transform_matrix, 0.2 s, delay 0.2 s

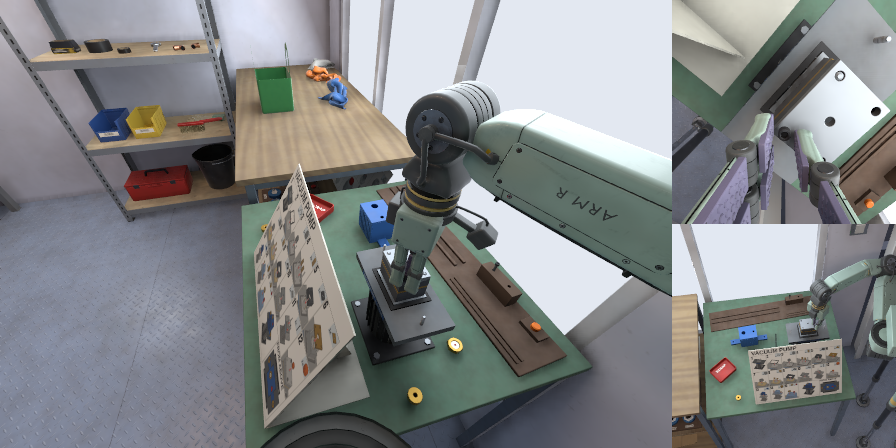R 516 -116 230, 0 0 -100, 84 -55 0, 16. Base. Head 0 42. Camera 239 0 587, 74 0 -67, 0 -100 0
matrix: 0.550 0.835 -0.001 0.516 0.835 -0.550 0.004 -0.116 0.003 -0.003 -1.000 0.230; gripper: 0.016
base: 0.000 0.000 0.000
head: 0.001 0.734

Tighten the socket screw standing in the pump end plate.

matrix: 0.152 0.988 -0.002 0.518 0.988 -0.152 0.003 -0.117 0.003 -0.003 -1.000 0.230
